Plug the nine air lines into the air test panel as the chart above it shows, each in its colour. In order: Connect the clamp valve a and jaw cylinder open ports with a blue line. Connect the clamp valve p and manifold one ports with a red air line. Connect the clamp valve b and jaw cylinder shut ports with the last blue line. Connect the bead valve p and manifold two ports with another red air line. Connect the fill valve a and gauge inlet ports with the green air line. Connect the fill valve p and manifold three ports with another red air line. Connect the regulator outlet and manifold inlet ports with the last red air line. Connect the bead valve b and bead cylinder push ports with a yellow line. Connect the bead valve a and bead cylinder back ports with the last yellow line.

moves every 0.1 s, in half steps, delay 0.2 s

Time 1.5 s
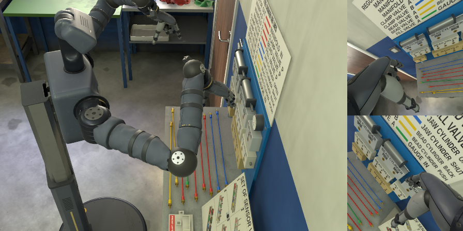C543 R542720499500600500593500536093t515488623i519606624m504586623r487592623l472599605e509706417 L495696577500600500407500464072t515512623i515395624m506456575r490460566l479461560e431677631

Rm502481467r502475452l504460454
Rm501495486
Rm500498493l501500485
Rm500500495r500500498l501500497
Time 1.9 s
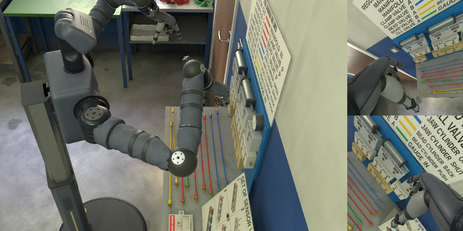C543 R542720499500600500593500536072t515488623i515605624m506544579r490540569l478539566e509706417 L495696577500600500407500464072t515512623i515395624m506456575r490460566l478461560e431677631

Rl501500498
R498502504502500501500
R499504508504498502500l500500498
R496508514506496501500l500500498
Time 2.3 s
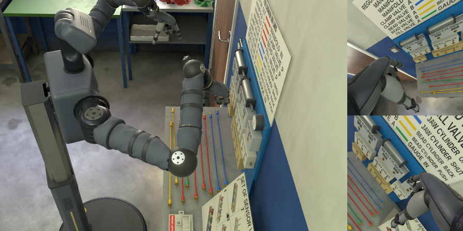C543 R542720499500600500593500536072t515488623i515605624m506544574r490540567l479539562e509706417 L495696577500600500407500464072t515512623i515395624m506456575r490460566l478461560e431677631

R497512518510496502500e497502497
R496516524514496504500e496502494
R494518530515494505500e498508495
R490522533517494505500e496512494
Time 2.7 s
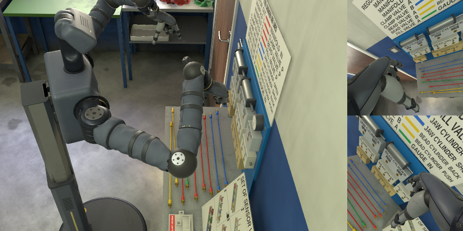C543 R541722503498600507592499539072t515488623i515605624m506544574r490540567l478539560e509707416 L495696577500600500407500464072t515512623i515395624m506456575r490460566l478461560e431677631

R488524538521494507500e497510492
R484526541524492510500e495512491
R481524544528492512500e494512489
R478526547531492513500e493516491
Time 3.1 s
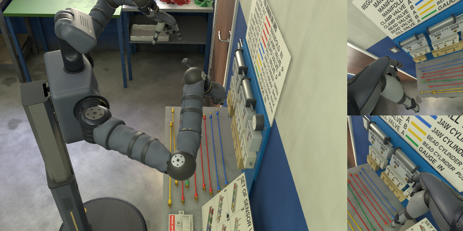C543 R538727512492597521590498543072t515488623i515605624m506544574r490540567l478539560e508709415 L495696577500600500407500464072t515512623i515395624m506456575r490460566l478461560e431677631

R472524549532492516500e494516493
R470522548535494520500e493518491
R466520549539494521500e491516490
R463516545540494524500e490516487
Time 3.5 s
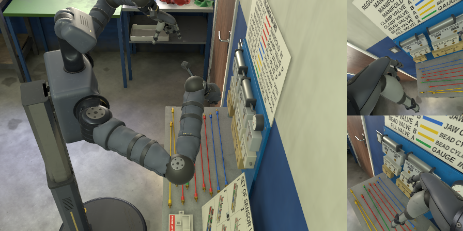C543 R532732523479588542588498548072t515488623i515605624m506544574r490540567l478539560e507712414 L495696576500600500407500464072t515512623i515395624m506456575r490460566l478461560e431676632

R462508542544496525500e490516489
R459506539544498530500e489516484
R460500533547498533500e487518484
R460492526550500537500e487518486
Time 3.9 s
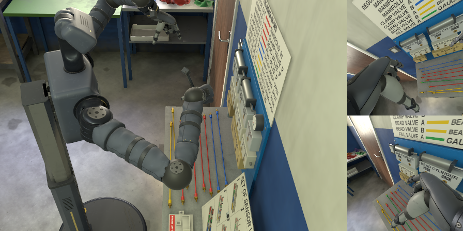C543 R523734533462566565586500550072t515488623i515605624m506544574r490540567l478539560e505716411 L495696577500600500407500464072t515512623i515395624m506456575r490460566l478461560e431677631

R465484520550502541500e487518486
R468476513550506550500e488518488
R476468505554508561500e488512486
R486460496557510575500e488510488
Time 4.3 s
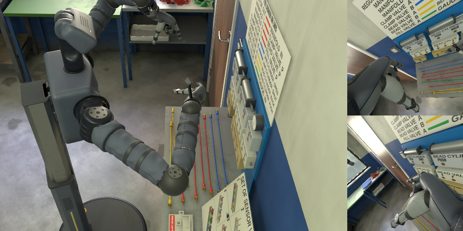C543 R515729539449525583586509550072t515488623i515605624m506544574r490540567l478539560e503719408 L495696577500600500407500464072t515512623i515395624m506456575r490460566l478461560e431677631

R506450487559514591500e491508490
R525450478563514608500e494508493
R546456470562514618500e498504499
R560470463561512620500e500502500
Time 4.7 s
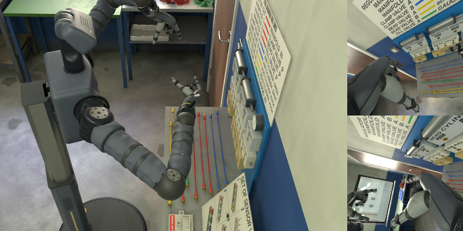C543 R517717536465457583574541553072t515488623i515605624m506544574r490540567l478539560e501721406 L495696577500600500407500464072t515512623i515395624m506456575r490460566l478461560e431677631

R569488460560512618500e503500503
R575506458559512615500e505496504
R575522456561512611500e506498507
R573536451563516606500e507498509
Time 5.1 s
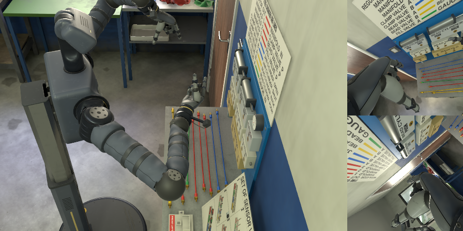C543 R534712527529422555531562572072t515488623i515605624m506544574r490540567l478539560e501721407 L495696577500600500407500464072t515512623i515395624m506456575r490460566l478461560e431677631

R570550449563522601500e510496513
R562560446563528597500e509494508
R551570442563534590500e510496513
R539576440562540583500e512494514
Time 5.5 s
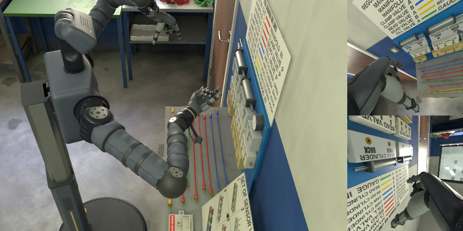C543 R551724514586451513505535593072t515488623i515605624m506544574r490540567l478539560e503720408 L495696577500600500407500464072t515512623i515395624m506456575r490460566l478461560e431677631

R526580439558544577500e511496516
R513578440553548569500e512492514
R501574442546550559500e512492514
R491566446541550551500e511494516
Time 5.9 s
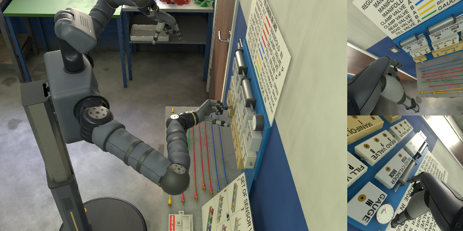C543 R558743500596509474526501597072t515488623i515605624m506544574r490540567l478539560e505719411 L495696577500600500407500464072t515512623i515395624m506456575r490460566l478461560e431677631

R481560448536550544500e510494513
R476552450530550537500e510494513
R471544455525548533500e509496515
R470538459521546527500e509494510
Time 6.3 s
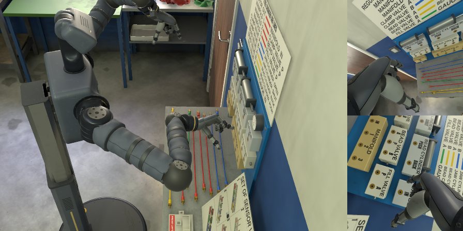C543 R554758487572548450560491579072t515488623i515605624m506544574r490540567l478539560e506717413 L495696577500600500407500464072t515512623i515395624m506456575r490460566l478461560e431677631

R470530463515542522500e509494510
R470524468512538518500e508494512
R471518472509534515500e507496509
R474514476506528511500e505496509
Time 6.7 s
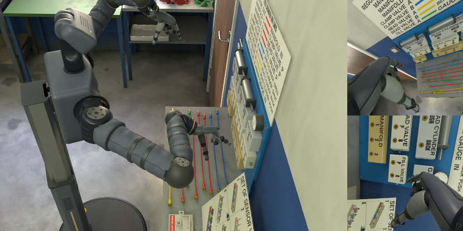C543 R546765478545565439583495556072t515488623i515605624m506544574r490540567l478539560e508716415 L495696577500600500407500464072t515512623i515395624m506456575r490460566l478461560e431677631

R478510480503524508500e506494507
R483506484501518507500
R488504488502514505500
R492502492501510503500
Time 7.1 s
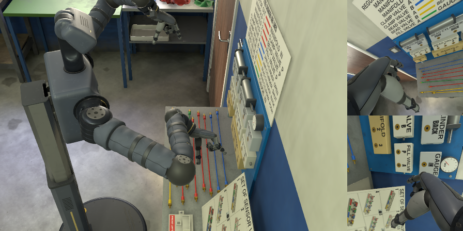C543 R541768473529570435592499540072t515488623i515605624m506544574r490540567l478539560e509716417 L495696577500600500407500464072t515512623i515395624m506456575r490460566l478461560e431677631

hold
R498502499
hold
hold
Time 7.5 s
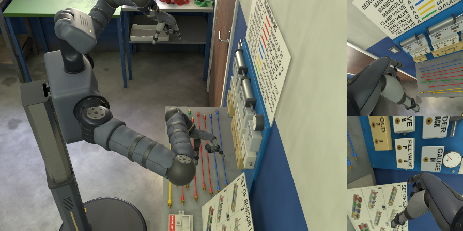C543 R539768472526571434593500536072t515488623i515605624m506544574r490540567l478539560e509716417 L495696577500600500407500464072t515512623i515395624m506456575r490460566l478461560e431677631

hold
B500500503
B500500510
B500500520
R498498504 B500500530
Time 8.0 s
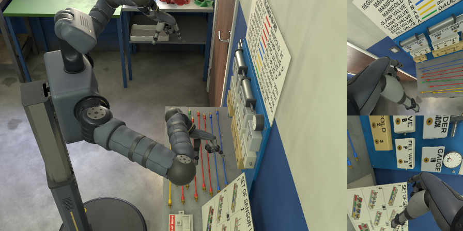C543 R540769474526571434593500537072t515488623i515605624m506544574r490540567l478539560e510716418 L494696577500600500407500463072t515512623i515395624m506456575r490460566l478461560e429677632

B500500539
L496500505 B500500548
B500500556
R499500502 B500500563
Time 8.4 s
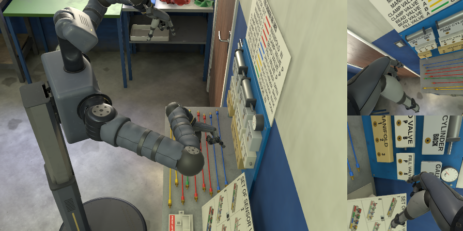C543 R542768489533571438588500547072t515488623i515605624m506544574r490540567l478539560e519716431 L486696587500600500412500453072t515512623i515395624m506456575r490460566l478461560e415677634

B500500568
R499500502 B500500574
B500500578
R499498502500498500500 L497500501 B500500581
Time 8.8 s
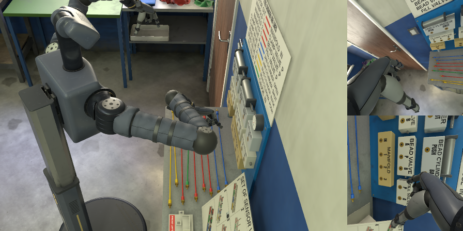C543 R542769518545571445577500563072t515488623i515605624m506544574r490540567l478539560e531716456 L467696602500600500423500436072t515512623i515395624m506456575r490460566l478461560e389677634

B500500582
B500500582
B500500582
B500500580
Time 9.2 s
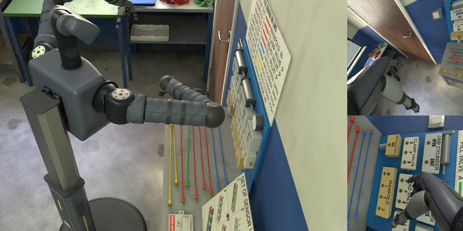C543 R535768552557571458559500581072t515488623i515605624m506544574r490540567l478539560e539716488 L441696616500600500440500420072t515512623i515395624m506456575r490460566l478461560e358677628

B500500576
B500500571
B500500566
B500500560
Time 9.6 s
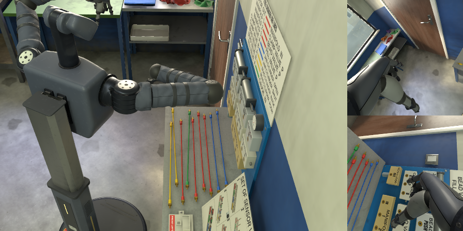C543 R521768581565571472539500592072t515488623i515605624m506544574r490540567l478539560e539716520 L415696622500600500460500408072t515512623i515395624m506456575r490460566l478461560e331677615

B500500552
R502500496 L503498499 B500500544
B500500535
B500500525
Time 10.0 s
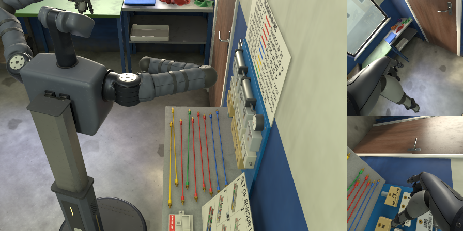C543 R507768599569571483524500597072t515488623i515605624m506544574r490540567l478539560e535716541 L396696623500600500475500403072t515512623i515395624m506456575r490460566l478461560e314677602

L503500499 B500500515
R503502497500502500500 L504500500 B502500506
B511500501
B526500499
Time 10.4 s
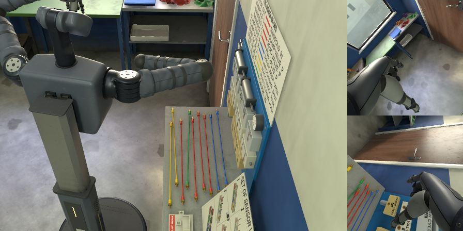C543 R502768604570570486520500598072t515488623i515605624m506544574r490540567l478539560e533716549 L390696622500600500480500402072t515512623i515395624m506456575r490460566l478461560e310677598

B539500499
B545500499
B543500500
B532500500
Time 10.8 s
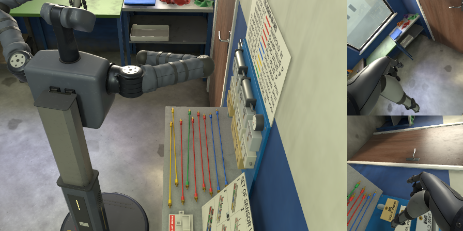C543 R505768618570571486520500598072t515488623i515605624m506544574r490540567l478539560e536716562 L394696636500600500480500402072t515512623i515395624m506456575r490460566l478461560e313677612

R498494490 B516500499
B504500496
B499500490
B499500480
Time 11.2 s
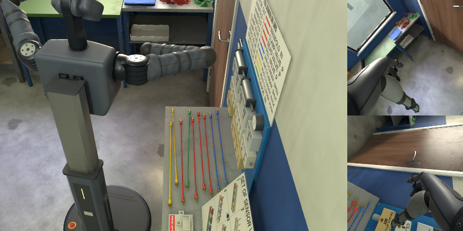C543 R508769629569570485521501598072t515488623i515605624m506544574r490540567l478539560e538716570 L396697648500600499480499402072t515512623i515395624m506456575r490460566l478461560e314677621

R501498494 L501498494 B499500471
R506506511 B500500463
B500500456
B500500449
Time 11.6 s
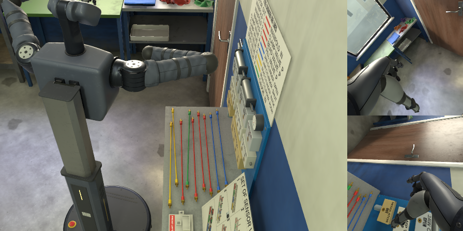C543 R514768616568570481528499596072t515488623i515605624m506544574r490540567l478539560e540716560 L404696644500600500472500404072t515512623i515395624m506456575r490460566l478461560e322677627

L501496492 B500500442
R497494486 B500500436
R499498491 B500500431
B500500426
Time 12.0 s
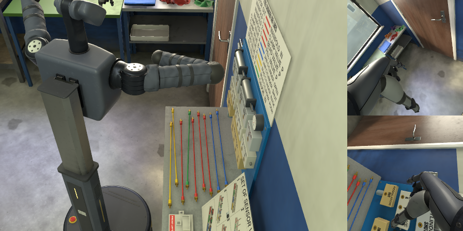C543 R528768598564570469544500590072t515488623i515605624m506544574r490540567l478539560e544716537 L425696644500600500457500410072t515512623i515395624m506456575r490460566l478461560e341677640

B500500422
B500500420
R500498496 B500500418
B500500416
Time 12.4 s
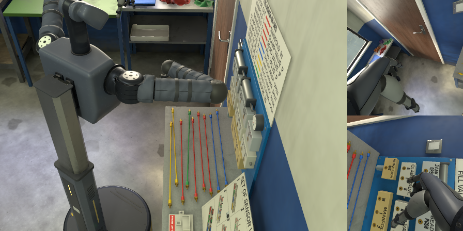C543 R541769569555570455563500578072t515488623i515605624m506544574r490540567l478539560e543716505 L451697637500600500437500422072t515512623i515395624m506456575r490460566l478461560e368677652

L499498493 B500500415
B500500416
B500500417
B500500419
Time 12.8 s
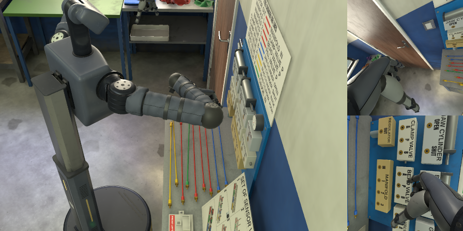C543 R547768533543571443580500560072t515488623i515605624m506544574r490540567l478539560e533716471 L477696621500600500420500440072t515512623i515395624m506456575r490460566l478461560e400677657

B500500422
B500500427
B500500432
R499500502 B500500437
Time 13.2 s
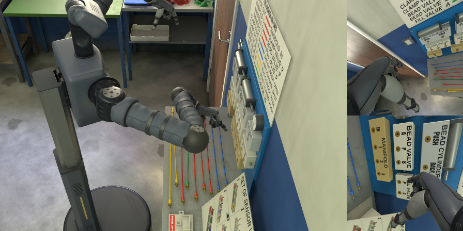C543 R545768500528571435592500540072t515488623i515605624m506544574r490540567l478539560e517716443 L497696602500600500408500460072t515512623i515395624m506456575r490460566l478461560e430677655

L498500504 B500500443
B500500450
L498500504 B500500458
R499498502 B500500465
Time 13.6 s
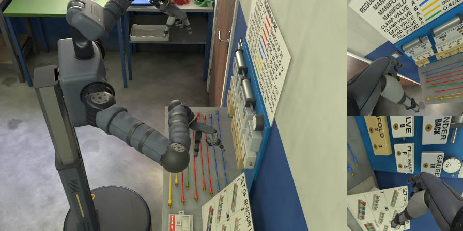C543 R539769477517571431597500524072t515488623i515605624m506544574r490540567l478539560e501716426 L508696586500600500403500476072t515512623i515395624m506456575r490460566l478461560e452677649

B500500473
B500500482
R501500503 L498500504 B500500491
R500500504
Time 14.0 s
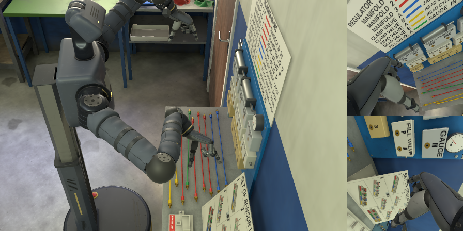C543 R534768466511571430599500515072t515488623i515605624m506544574r490540567l478539560e492716418 L513696577500600500401500485072t515512623i515395624m506456575r490460566l478461560e462677645

hold
hold
hold
hold
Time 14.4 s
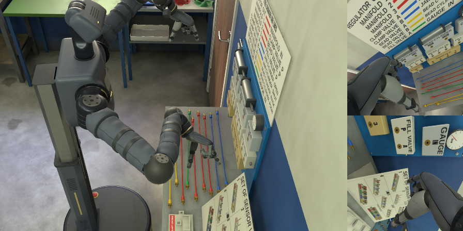C543 R534768466511570430599500515072t515488623i515605624m506544574r490540567l478539560e492716418 L513696577500600500401500485072t515512623i515395624m506456575r490460566l478461560e462677644

hold
R500508500e500508500 L500508500e500508500
R500522500e500522500 L499522502e500522500
R500538500e500538500 L499538502e500538500
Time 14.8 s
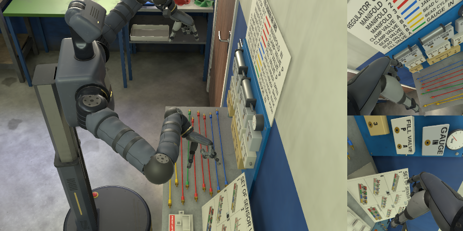C543 R534769466511571430599500515072t515488623i515605624m506544574r490540567l478539560e492717418 L513697577500600500401500485072t515512623i515395624m506456575r490460566l478461560e462677645

R500550500e500546500 L500550500e499546502
R500552500e500548500 L501552498e501548503
R500544500e500544500 L500546500e502544501
R500538500e500540500 L500540500e500540500
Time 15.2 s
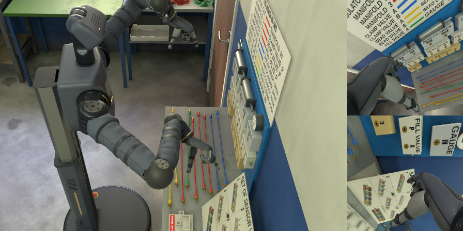C543 R534779466510571430599500515072t515488623i515605624m506544574r490540567l478539560e492726418 L513707577500600500401500485072t515512623i515395624m506456575r490460566l478461560e462686645

R500540500e500540500 L500540500e500540500
R500540500e500540500 L500540500e500540500
R500540500e500540500 L500540500e500540500
R500538500e500538500 L500538500e500540500
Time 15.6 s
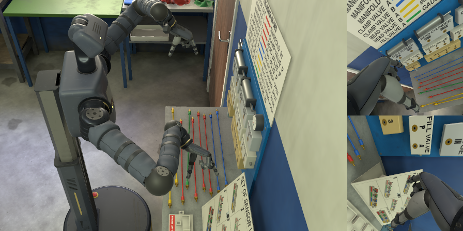C543 R534788466511570430599500515072t515488623i515605624m506544574r490540567l478539560e492735418 L513716577500600500401500485072t515512623i515395624m506456575r490460566l478461560e462695645

R500530500e500536500 L498530499e499536497
R499516502e501524498 L498516499e499524497
hold
hold
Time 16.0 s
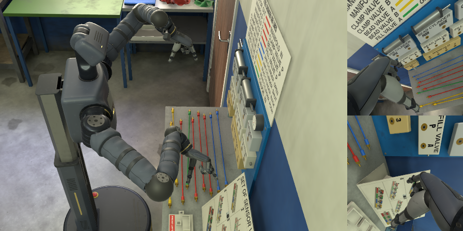C543 R534794466511570430599500515072t515488623i515605624m506544574r490540567l478539560e492742418 L513722577500600500401500485072t515512623i515395624m506456575r490460566l478461560e462702644

hold
hold
R507510505t500502500i500495501 L513526510502500501500t500498500i500505501
R514520513t500510501i500485501 L524552521506500501500t500490501i500515501
